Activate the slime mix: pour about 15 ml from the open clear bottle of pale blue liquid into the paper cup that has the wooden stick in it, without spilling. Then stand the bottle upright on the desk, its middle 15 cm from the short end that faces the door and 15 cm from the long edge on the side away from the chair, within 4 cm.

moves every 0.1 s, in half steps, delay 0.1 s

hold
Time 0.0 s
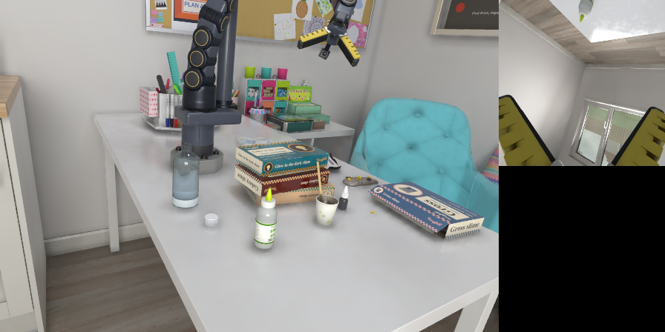C520 R538505451469565431595521478088e516450506

hold
Re499494492
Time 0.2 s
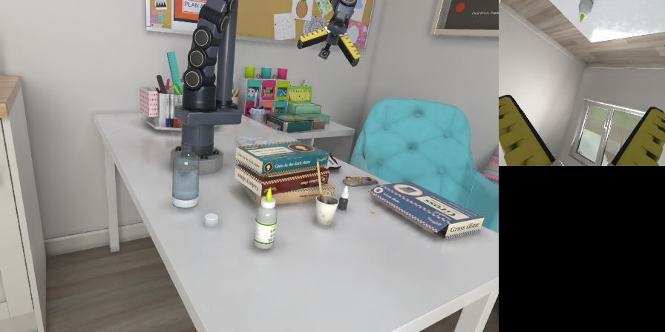C520 R538505451469565431595521478088e516450506

hold
Re498492486
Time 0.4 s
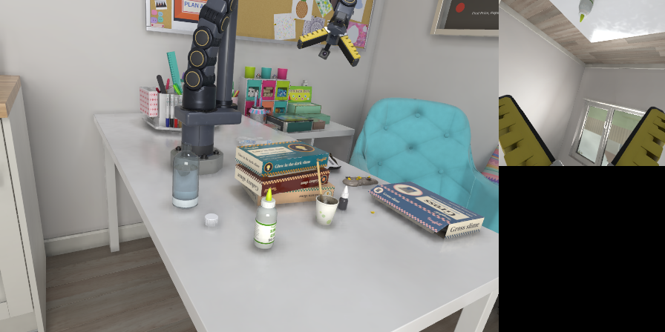C520 R538505451469565431595522478088e516450505

R497500492
R494500479500500496500
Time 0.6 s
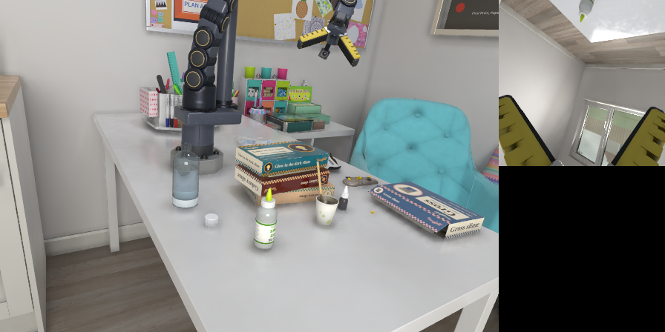C520 R538505450469565431595522478088e516449503

R483500458500502486500
R471502438501506474500
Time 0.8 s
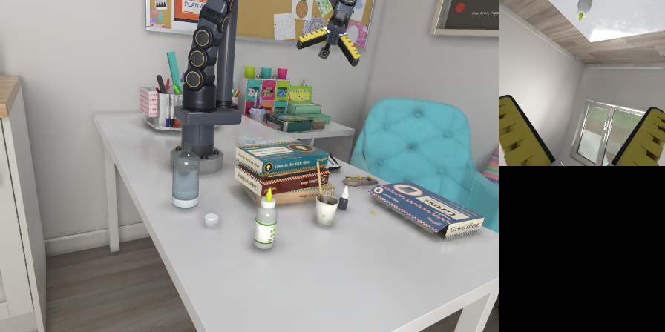C520 R536505446472566431596517477088e514448501

R456504428503510458500
R444504427506514444500
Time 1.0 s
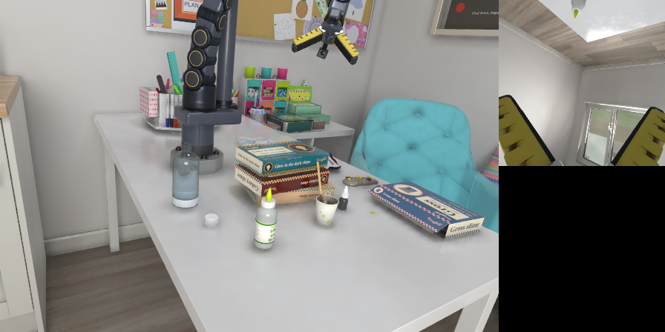C520 R532505438480571432596502474088e508445495

R433508432511516439500
R427510439513518437500
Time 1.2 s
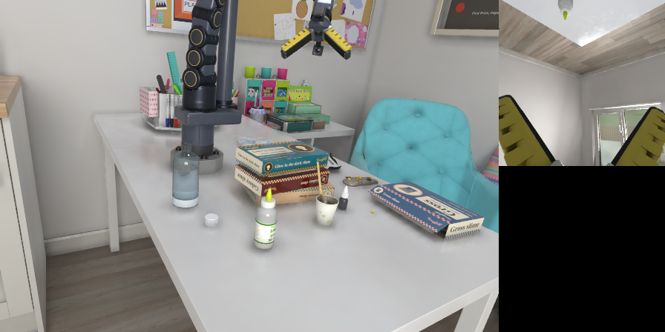C520 R525506430493577436593481467088e498442489

R419514448515520439500
R414518458519520442500
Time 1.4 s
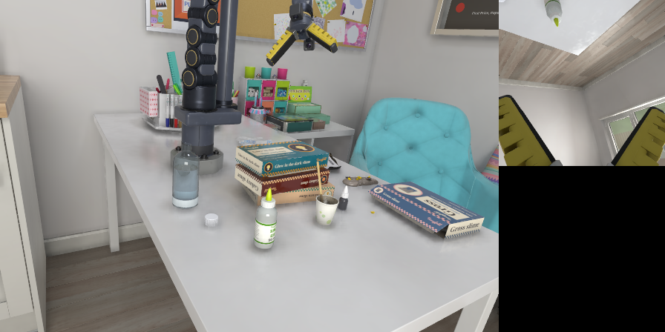C520 R516508424506580441583463458088e486441483

R413518468523520444500
R414522476524520448500
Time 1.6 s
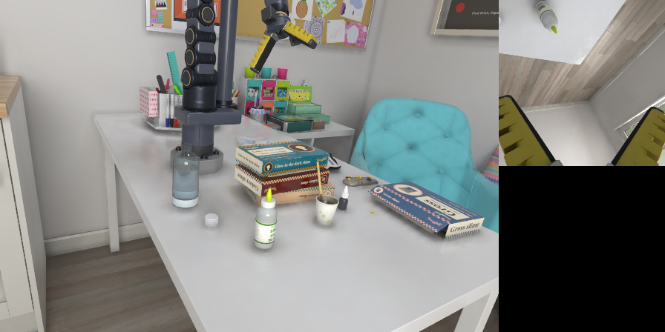C520 R506510420520582447570450449088e471441477

R414522480526520451500
R413528486530522453500e359544466
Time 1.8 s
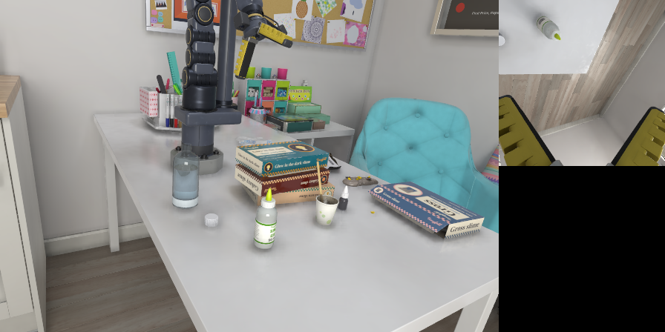C520 R497513418532582453555444439088e455444472

R410532492534522454500e366556476
R406536495538522454500e363572486
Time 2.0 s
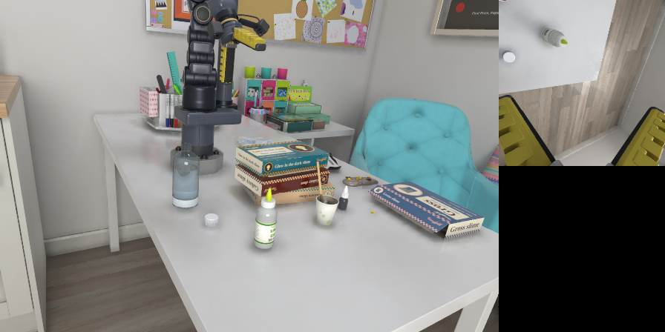C520 R487516417544581461539444427088e440450469

R407540501541520456500e372584493
R409548506545520459500e392584496
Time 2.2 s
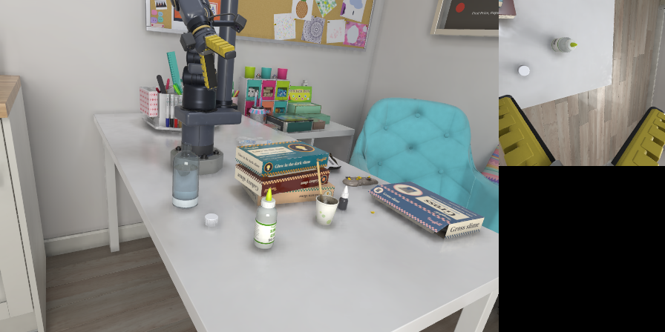C520 R477521417555578469524450417088e425460468

R414554512549520461500e417568490
R418558517551518464500e434552480
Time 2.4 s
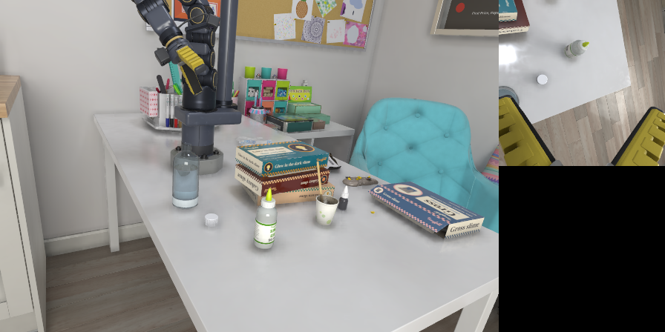C520 R468526418565573479510464407088e415468468

R423564519552514466500e445546469
R427572524550512472500e452544458
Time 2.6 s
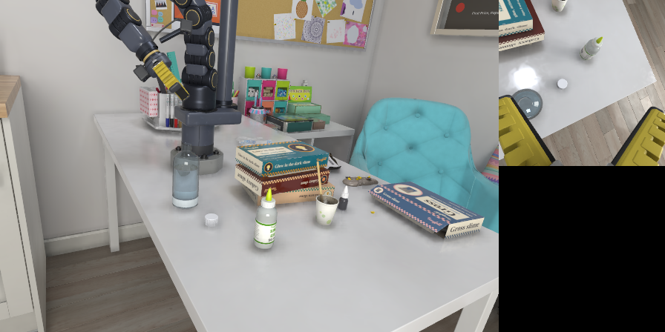C520 R459533420574566488501482402088e409473465

R436578527539508480500e458550465
R444584528519504490500e460558481
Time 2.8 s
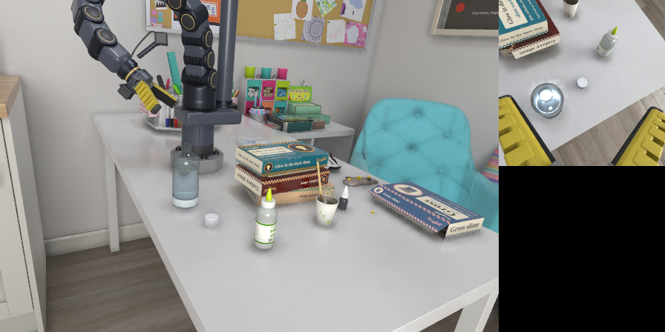C520 R452541423579561495496497400088e404479461

R458590531506500497500e464564494
R468598533e471564491
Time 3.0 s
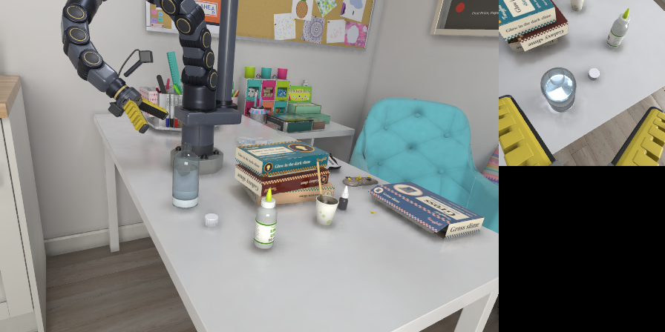C520 R447551426580559496496500400088e400486460

R483594528e477562487
R497586524
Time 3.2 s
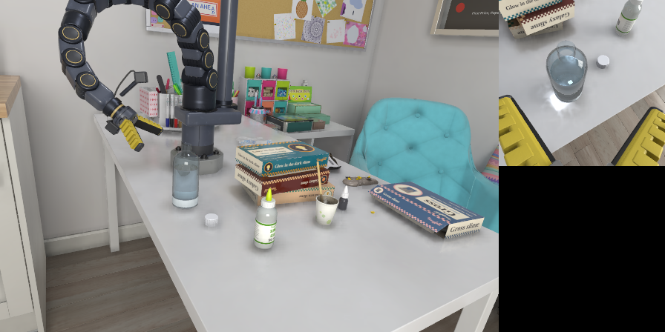C520 R445562429581559497496500400088e397493459

R504568519
R507544513
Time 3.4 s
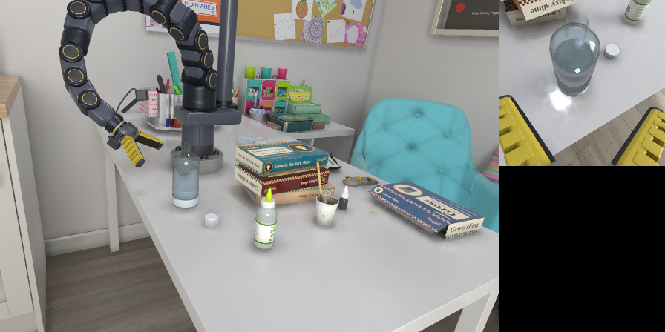C520 R445570431580559497496500400088e396500458

R504522504
hold
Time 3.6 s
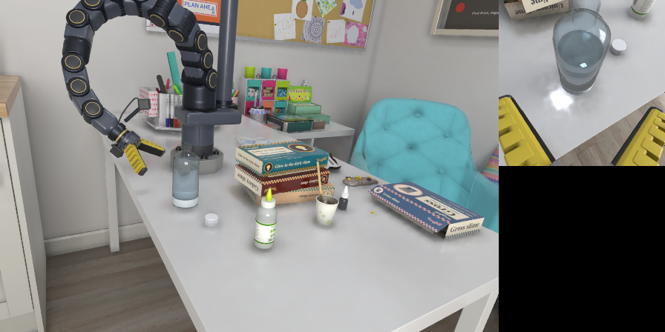C520 R445573432580560497496500400088e395502458

R500502500
hold
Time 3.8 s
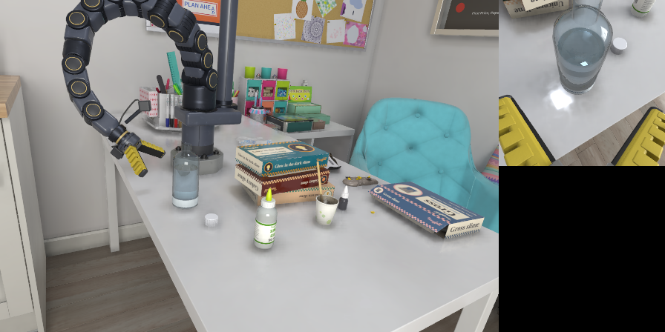C520 R445573432580560497496500400088e395502458

hold
R508506501
R520514500
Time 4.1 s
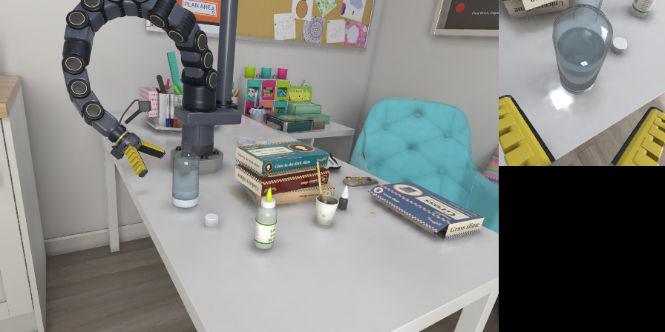C520 R446574432580560497496500400088e396503458

R542524501
R560528503500498500500
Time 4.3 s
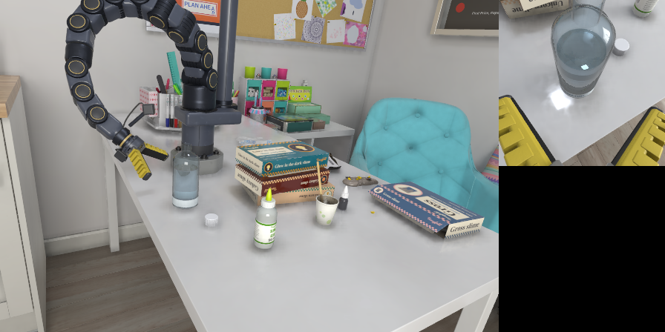C520 R451576432580560497496500400088e397505456

R562528501e524526469
R558526501500500500494e524524467
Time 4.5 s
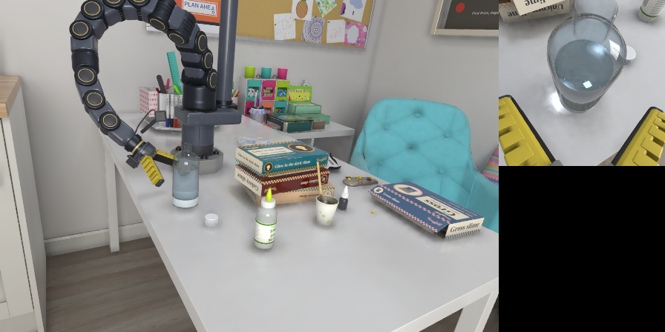C520 R458579432580560497497500400088e400508453

R542520501e521520478
R524514499e513514491
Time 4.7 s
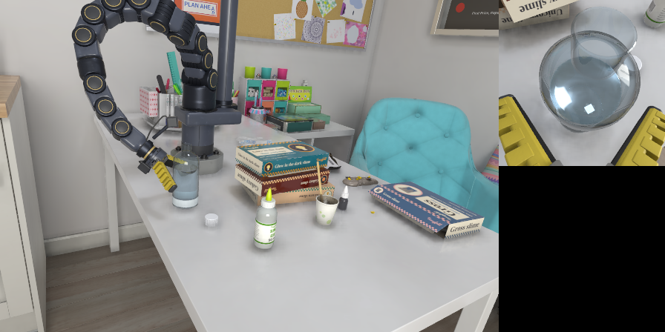C520 R463582432580560498497500400082e402511450

R512506499
hold
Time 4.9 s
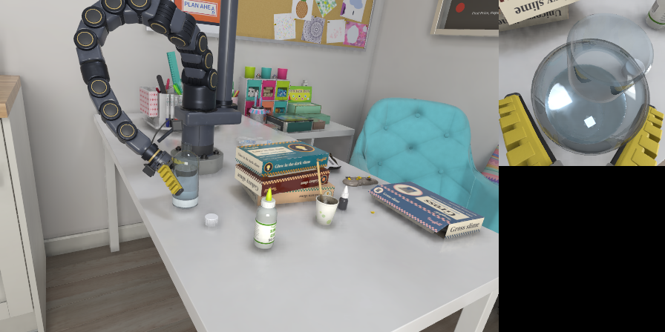C520 R464583432580560498497500400082e403512450

hold
R500498500500500500460
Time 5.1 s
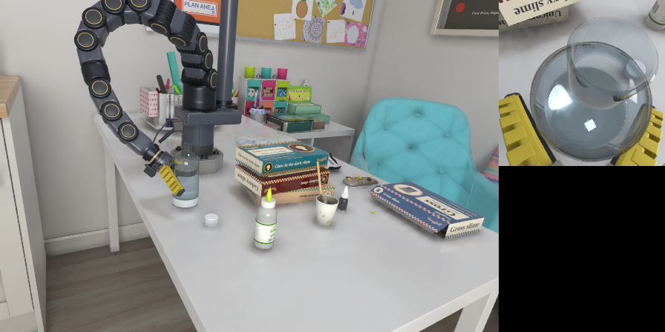C520 R464583432580560498497500400082e403512450

R500498500500500500460
R500500500500500500460
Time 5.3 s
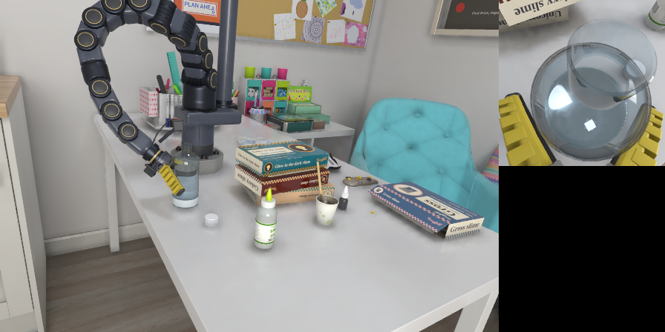C520 R464583432580560498497500400068e403512450

R500500500500500500467
R500500500
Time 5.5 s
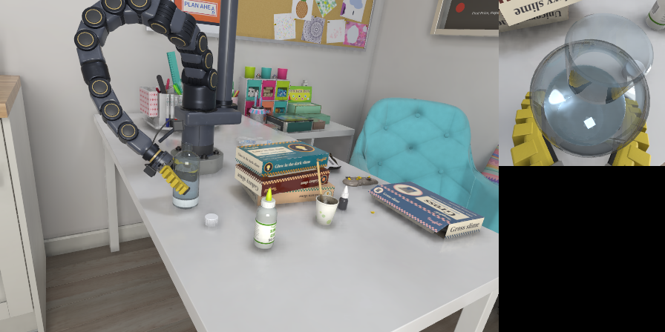C520 R464583432580560498497500400057e403512450

hold
hold
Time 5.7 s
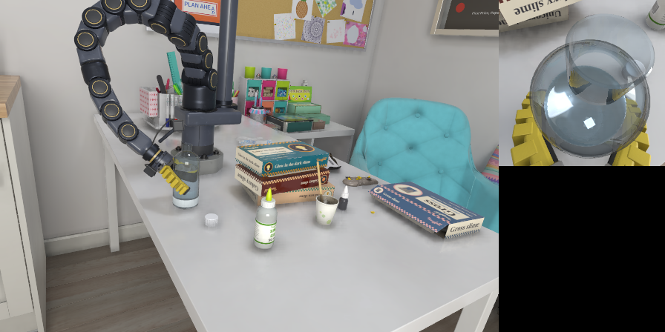C520 R464583432580560498497500400057e403512450

hold
hold
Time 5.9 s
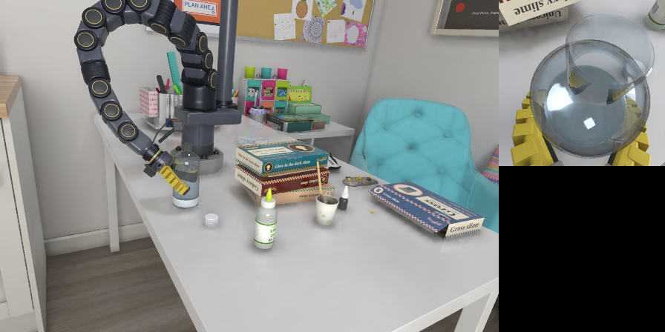C520 R464583432580560497497500400057e403512450

R506490499
R515478496
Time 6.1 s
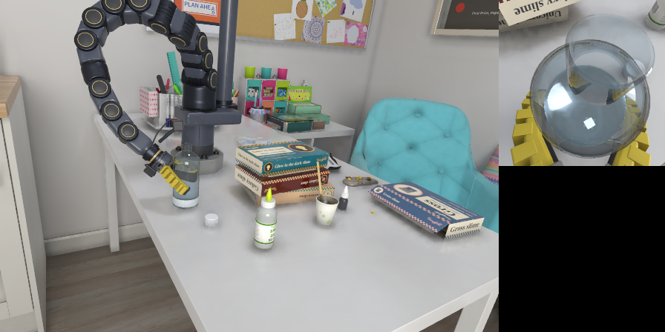C520 R465582432580560498497500400057e403511450

R529464493500494504500
R543452493497488508500
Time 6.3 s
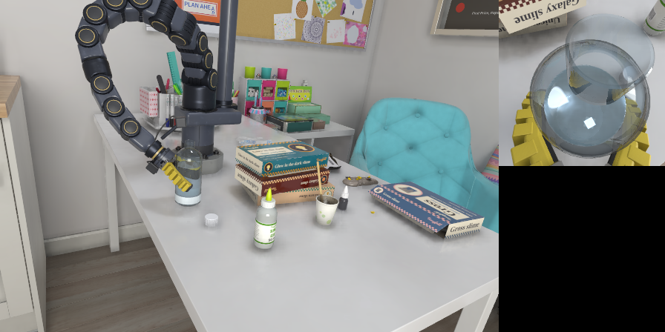C520 R468578432579561499499500400057e405508448

R549450492494480513500
R550456490494472517500
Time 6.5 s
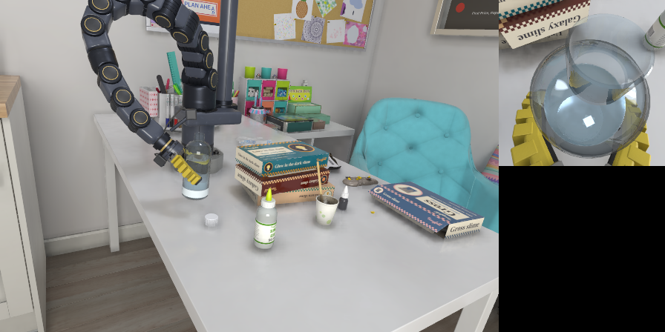C520 R473573431576565503506498400057e411500444

R550462490494470519500
R549466492494470519500
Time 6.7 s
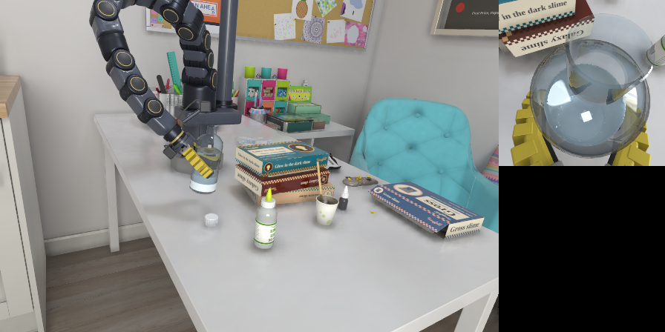C520 R479569430570571511518497402057e421493438

R550468490494470519500
R550470490494470517500
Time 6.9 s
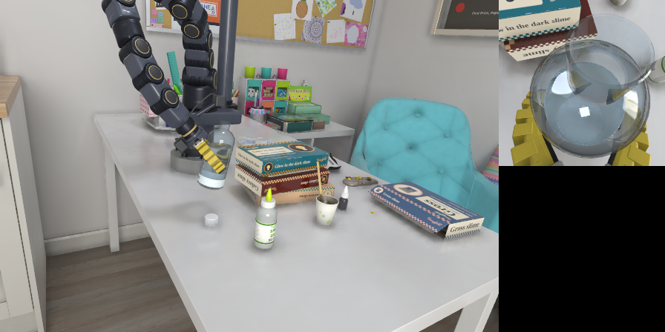C520 R484565429563576517530496405057e431486434

R550472488492470519500
R550472488492470519500
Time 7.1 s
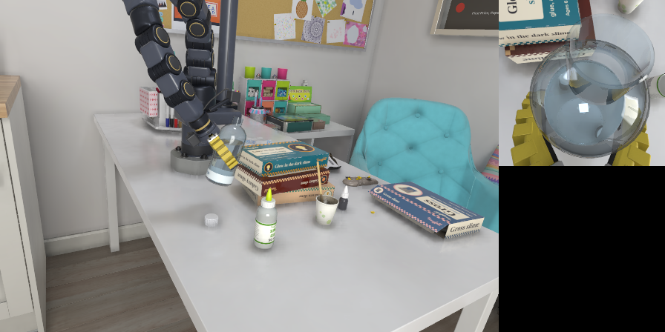C520 R490562428555581521541496409057e442480432

R552474488494468519500
R552478486494468519500
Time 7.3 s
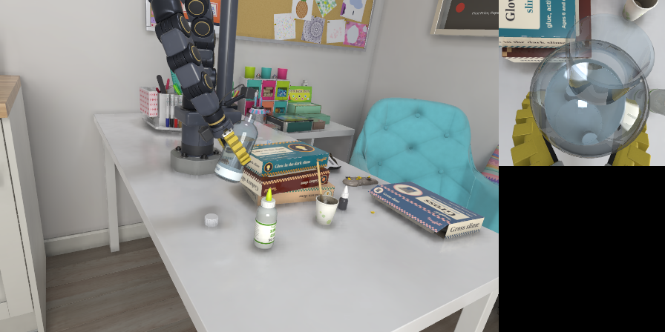C520 R496559426545585526552498415057e454475430

R552480484494470519500
R554480486494470519500
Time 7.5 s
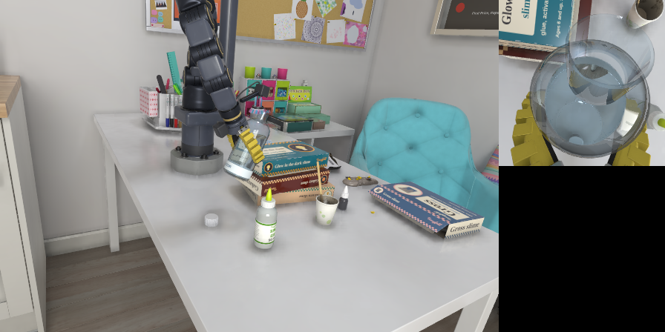C520 R502557425536589528562500422057e466472430

R554482482492472519500
R554486484494470519500
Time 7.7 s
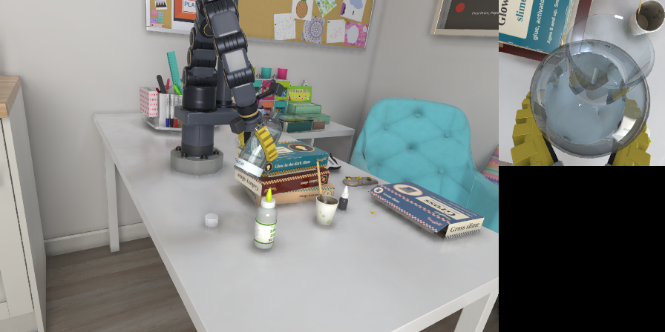C520 R508555423525592529571503429057e477469430

R555490480494470519500
R557492480494470519500
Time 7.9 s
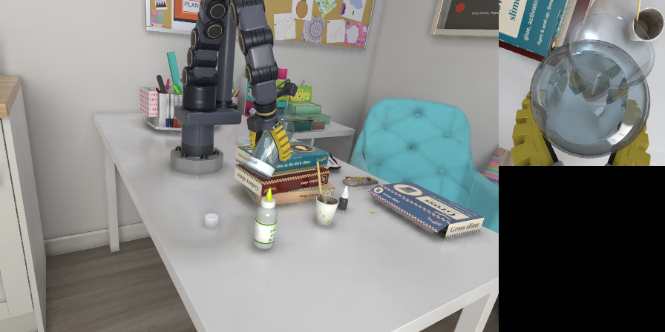C520 R514554421515594529578507438057e488469430

R555496478494470519500
R553502476492470519500
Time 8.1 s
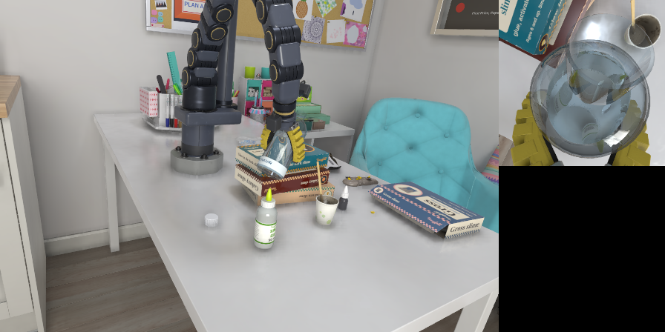C520 R520554419504596528584512448057e498471431

R551510476492470519500
R549518474494470519500
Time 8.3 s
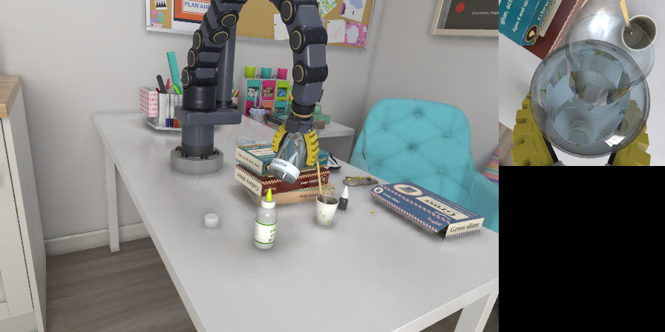C520 R526555417494597525589517457057e507474432

R546524471494470519500
R539532472494470519500
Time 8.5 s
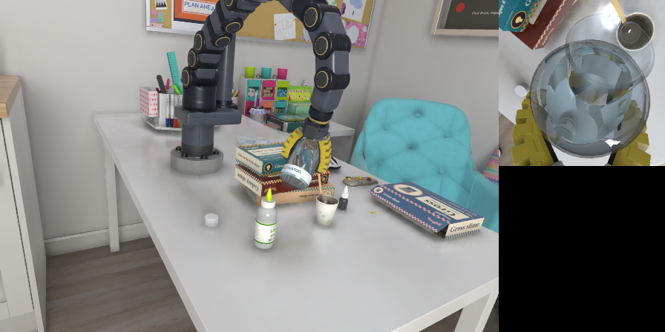C520 R531558414484596522592523468057e515479431

R533538472492470519500
R526542471492470519500
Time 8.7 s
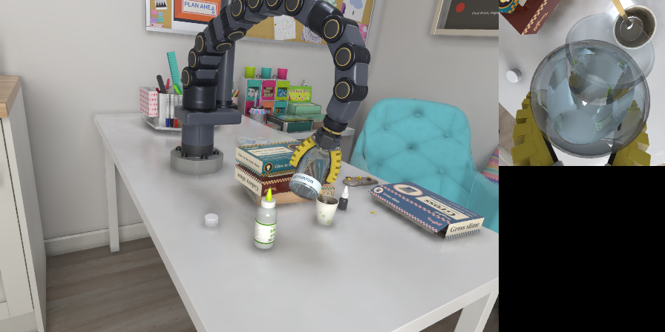C520 R535562411474595516593529478057e522486431

R519548474494472519500
R513550473494474517500
